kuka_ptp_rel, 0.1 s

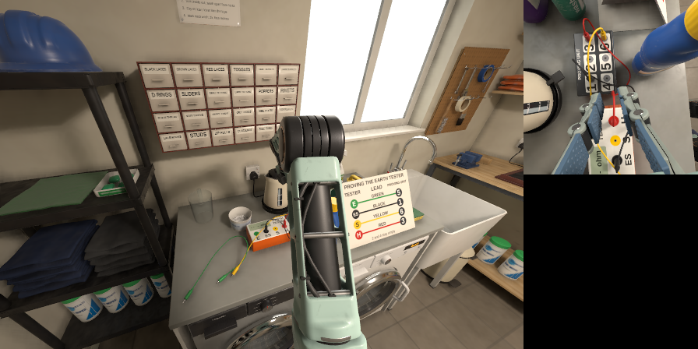R joints 16 34 -2 82 -21 60 73, 559 -263 1113, -1 -34 -94, -99 -16 6, 24. Torso joints 443. Base. Camera 5 104 1605, 82 -29 -49, -34 -94 0

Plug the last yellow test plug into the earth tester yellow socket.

PTP_REL {A1 0.35, A2 -0.65, A3 1.58, A4 0.65, A5 2.48, A6 1.65, A7 -2.33}
